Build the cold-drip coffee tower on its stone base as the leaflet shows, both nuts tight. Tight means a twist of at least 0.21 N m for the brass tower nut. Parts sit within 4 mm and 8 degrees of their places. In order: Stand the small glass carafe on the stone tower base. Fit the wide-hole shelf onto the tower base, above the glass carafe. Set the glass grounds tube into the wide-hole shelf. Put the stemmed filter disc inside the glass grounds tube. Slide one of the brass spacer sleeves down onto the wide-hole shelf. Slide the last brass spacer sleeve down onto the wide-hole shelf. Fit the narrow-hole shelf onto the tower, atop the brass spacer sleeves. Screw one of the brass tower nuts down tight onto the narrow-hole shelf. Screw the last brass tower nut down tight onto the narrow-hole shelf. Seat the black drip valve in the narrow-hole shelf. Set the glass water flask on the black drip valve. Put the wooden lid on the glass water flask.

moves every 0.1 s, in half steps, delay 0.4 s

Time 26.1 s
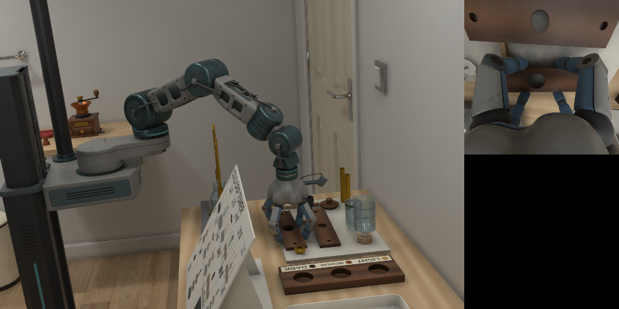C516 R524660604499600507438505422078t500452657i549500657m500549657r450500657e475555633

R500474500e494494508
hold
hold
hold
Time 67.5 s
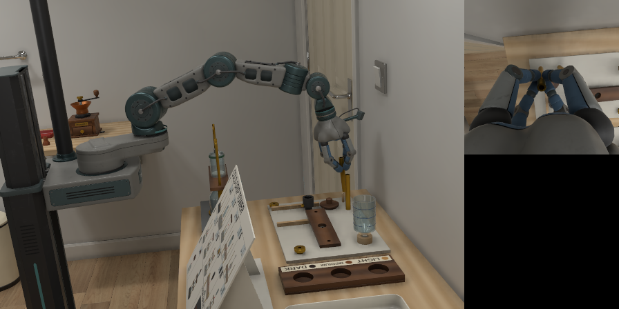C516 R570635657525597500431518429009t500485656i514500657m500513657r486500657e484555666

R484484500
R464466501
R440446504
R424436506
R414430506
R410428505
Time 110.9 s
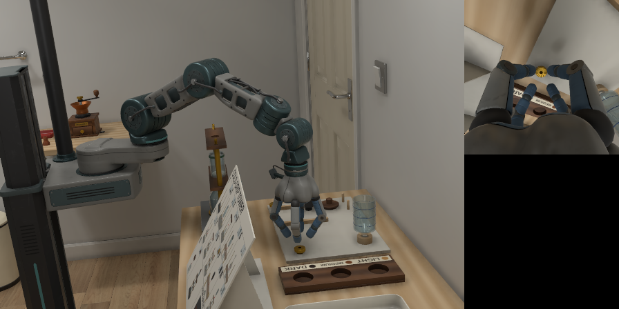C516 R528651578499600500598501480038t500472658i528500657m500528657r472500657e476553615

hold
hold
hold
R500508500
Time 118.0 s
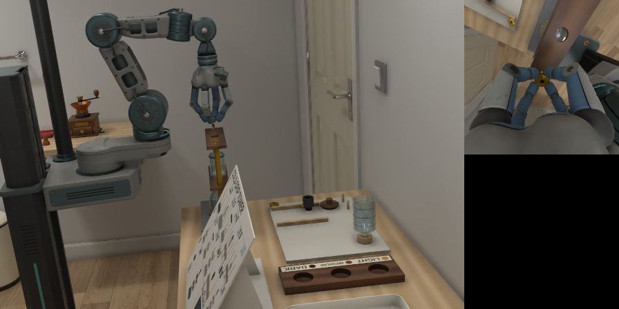C516 R475590664500600500403500525023t500480657i521500657m500522657r479500657e403519661

R502502500
hold
R500500500
hold
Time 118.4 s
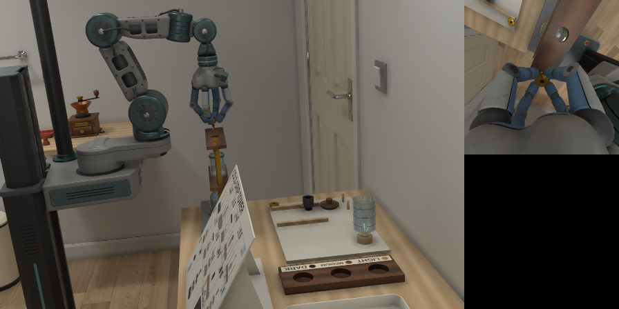C516 R475591664500600500403500525023t500480657i521500657m500522657r479500657e403519661

hold
hold
R500504500
R500508500
R500512500
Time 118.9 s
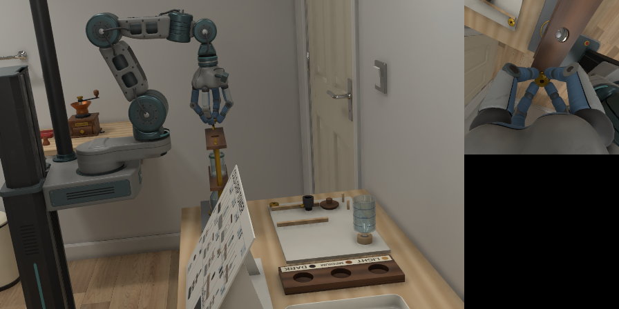C516 R475591664500600500403500525023t500480657i521500657m500522657r479500657e403519661

R500514500
R500514500
R500512500
hold
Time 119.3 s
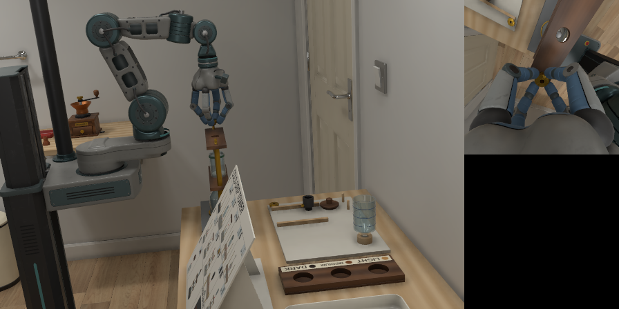C516 R475592664500600500403500525023t500480657i521500657m500522657r479500657e403519661

R500502500
Rt500510496m501483492
hold
hold
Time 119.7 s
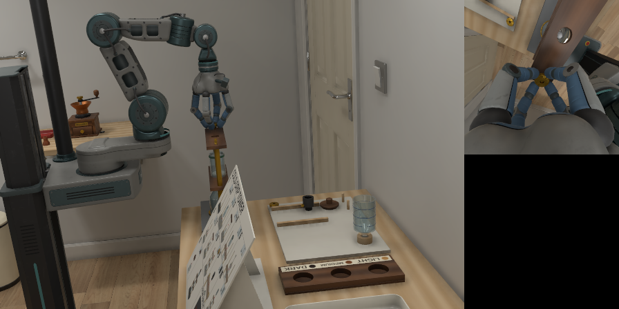C516 R475595664500600500403500525022t500480657i521500657m500522657r479500657e404519661

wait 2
R500502500500546500500t500514493i478500488m501477488r521500489
R500502500500592500500t500515493i477500487m501476487r522500488
R500502500500614500500m501476487
R500502500500614500500i477500487m501476487e501498544
R500502500500616500500
R500502502500616500500
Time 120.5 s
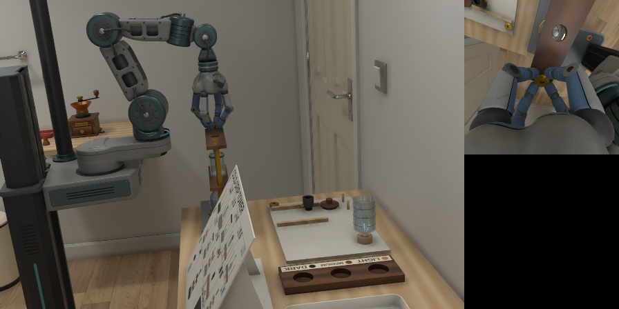C516 R475595664500600500411500545022t500480657i521500657m500521657r480500657e404519662

R502502502500616500500
R502502502498616502500
R502502502498616502500
R502502502500616500500
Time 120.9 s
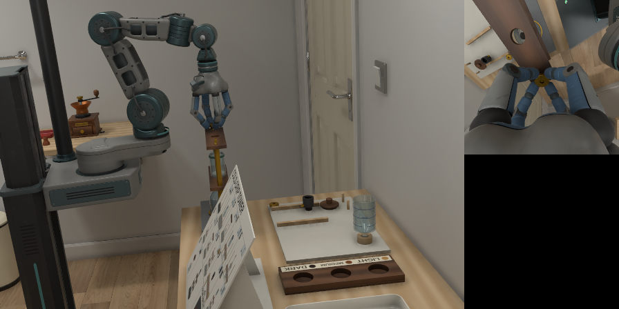C516 R475595664500600500472500596022t500480657i521500657m500521657r480500657e404519670

R502502500500614500500
R502502500500614500500
R502502500500616500500
R502502500500616500500
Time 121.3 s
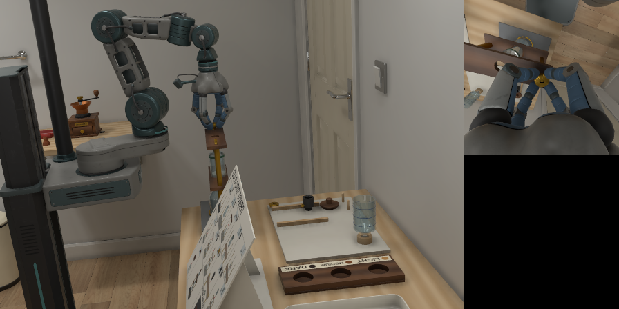C516 R475595664500600500552500586022t500480657i521500657m500521657r480500656e405518676

R504502500500616500500
R504502500498616500500
R502502500498616500500
R502502500500616500500
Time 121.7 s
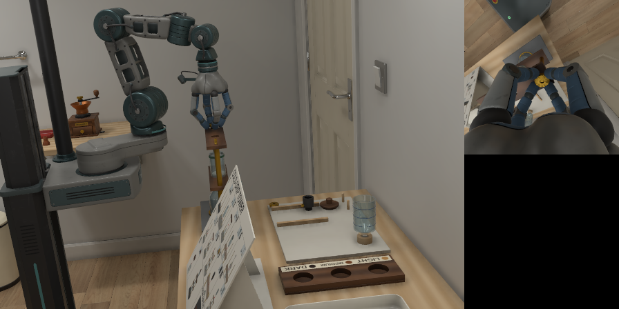C516 R474595664500600500598500521022t500480657i521500657m500521657r480500657e406517681

R502502500500616500500
R502502500500616500500
R502502500498616500500
R502502498498616500500
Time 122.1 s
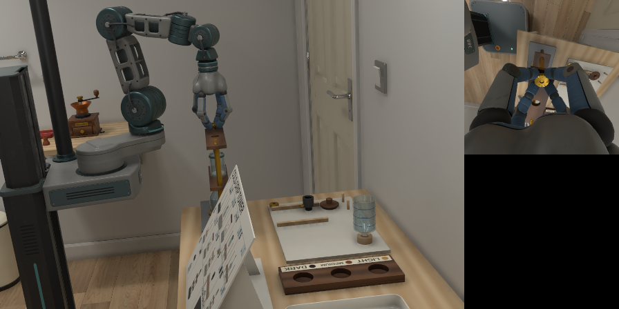C516 R475595664499600500582501442022t500480657i520500657m500521657r479500657e408516685

R502502498500616500500
R502502498500616500500
R502502498500616500500
R502502500498616500500
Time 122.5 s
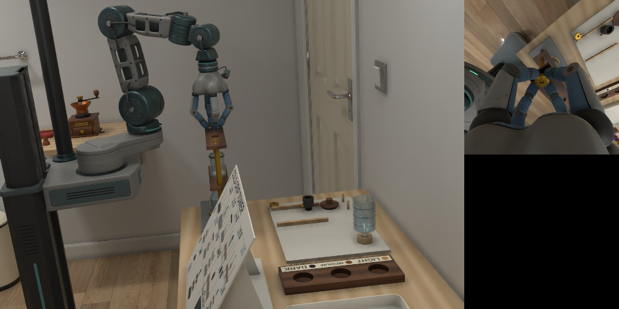C516 R475595664499600500513500401022t500480657i520500657m500521657r479500657e408515687

R500502500498616500500
R500502500500616500500
R500502500500614500500
R500502500500606500500
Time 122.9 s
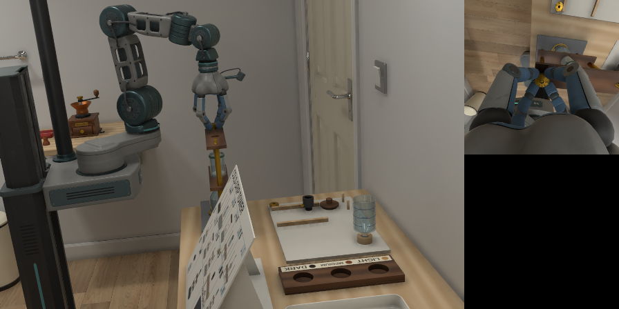C516 R475595664500600501436500423022t500480657i520500657m500521657r479500657e409515689

R500502500500570500500
hold
hold
hold
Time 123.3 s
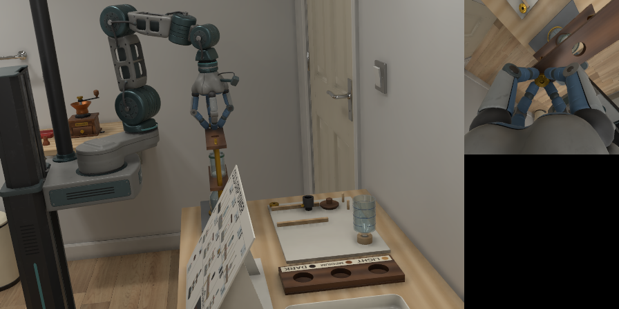C516 R475595664500600500400500494022t500480657i521500657m500521657r480500657e409515690

R500502500500500502500t500508497i488500495m500487495r512500495
R500500500500492502500t500501500i499500500m500501500r499500500
R500500500500456500500t500498500i502500500m500502500r498500500
R500500500500416500500t500496500i504500500m500504500r496500500
R500500500500394500500t500493499i506500499m500505499r494500499
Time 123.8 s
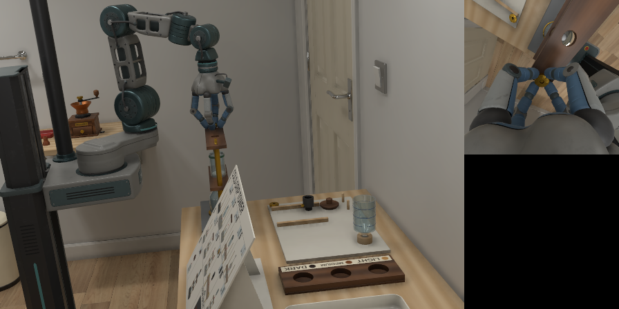C516 R475595664500600501401500516022t500480657i521500657m500521657r480500657e409515690

R500500500500390500500t500493500i506500500m500506500r493500500
R500500500502390500500t500496500i503500500m500502500r497500500
R500500500502390500500
R500500500500390500500e500500500
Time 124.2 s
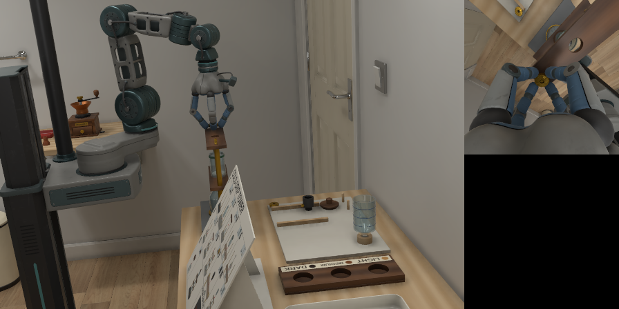C516 R475595664500600500401500486028t500478658i523500657m500524657r477500657e410515690

R500498500500390498500
R500498500502390500500
R500500498502390500500
R500502498500390500500
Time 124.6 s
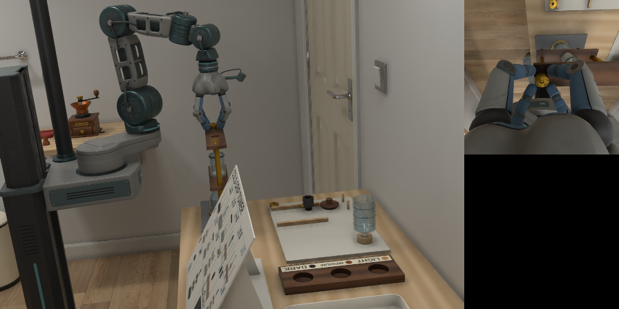C516 R475595664500600500441500420037t500472657i528500657m500528657r472500657e409515688

R500500502500390500500
R500498500500392500500
R500500498500392500500
R500500500500390500500r500500501
